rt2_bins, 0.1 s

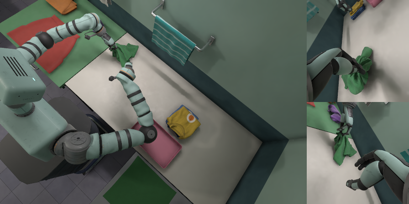R 538 -81 161, 7 5 -100, 81 57 9, 40, tips 12 13 104, 18 65 105, 3 66 105. L 607 145 94, 0 0 -100, -30 95 0, 0, tips 8 -47 102, 17 -32 101, 2 -53 104. Base. Camera 232 -432 1037, 29 13 -95, 66 -75 10

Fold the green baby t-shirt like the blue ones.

0 128 128 128 128 128 128 130 128 128 128 128 128 128 128 128 128 126 128 130 128 128 129 255 128 128 128 128 128 128 128 128 128 128 128 128
